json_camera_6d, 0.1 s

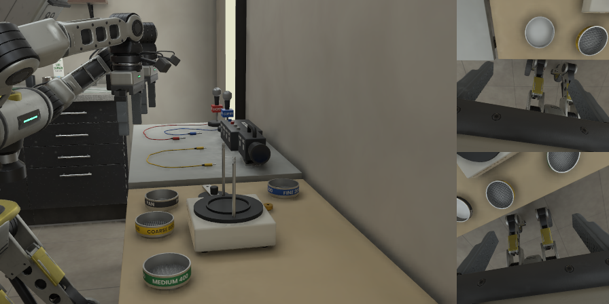R -218 -62 1021, 0 97 26, -4 26 -97, 110. L -237 -135 1342, 1 97 26, -4 26 -97, 110. Base. Camera 1298, 0 -97 -26
{"right": {"position": [-0.218, -0.062, 1.021], "rotation": [0.999, 0.007, -0.035, -0.036, 0.257, -0.966], "gripper": 0.110}, "left": {"position": [-0.237, -0.135, 1.342], "rotation": [0.999, 0.004, -0.039, -0.039, 0.256, -0.966], "gripper": 0.110}, "base": [0.000, 0.000, 0.000]}

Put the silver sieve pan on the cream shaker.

{"right": {"position": [-0.218, -0.062, 1.021], "rotation": [0.999, 0.008, -0.035, -0.036, 0.257, -0.966], "gripper": 0.110}, "left": {"position": [-0.237, -0.134, 1.342], "rotation": [0.999, 0.005, -0.039, -0.039, 0.256, -0.966], "gripper": 0.110}, "base": [0.045, 0.000, -0.030]}
